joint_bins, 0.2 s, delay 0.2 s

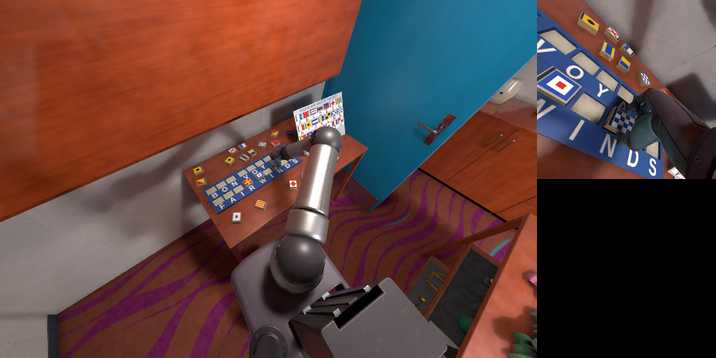R joints 47 78 25 68 22 7 -77, 641 -288 42, 3 -10 -99, 99 12 2, 23, tips 15 20 124, 15 72 125, 7 45 63, -10 43 56, -22 42 51. Torso joints 763. Base. Camera 7 116 900, 52 -29 -81, -48 -88 0

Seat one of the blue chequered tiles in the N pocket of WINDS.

131 134 129 117 129 145 130 22 128 128 128 128 128 128 128 128 128 128 128 128 128 128 128 128 128 128 128
